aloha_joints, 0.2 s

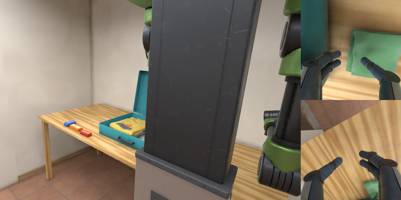R joints -3 -9 118 -16 -67 -156, 480 -229 202, 9 -1 -100, -94 34 -8, 38, tips 0 -28 145, 12 27 147, -12 27 147. L joints 9 4 81 36 -90 81, 480 228 55, 0 7 -100, 2 -100 -7, 45, tips 0 32 146, 12 -30 147, -12 -30 147. Torso joints 760. Base. Camera -518 -146 636, 81 54 -23, 57 -82 6
[0.155, 0.071, 1.415, 0.622, -1.579, 1.410, 0.36, 0.000, 0.032, 0.146, 0.012, -0.030, 0.147, -0.012, -0.030, 0.147, -0.055, -0.162, 2.059, -0.287, -1.167, -2.715, 0.30, 0.000, -0.028, 0.145, 0.012, 0.027, 0.147, -0.012, 0.027, 0.147, 0.760, 0.000, 0.000, 0.000]

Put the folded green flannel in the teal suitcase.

[0.084, 0.053, 1.507, 0.618, -1.602, 1.504, 0.36, 0.000, 0.032, 0.145, 0.012, -0.030, 0.147, -0.012, -0.030, 0.147, -0.054, -0.162, 2.059, -0.287, -1.167, -2.715, 0.30, 0.000, -0.028, 0.145, 0.012, 0.027, 0.147, -0.012, 0.026, 0.147, 0.760, 0.000, 0.000, 0.000]
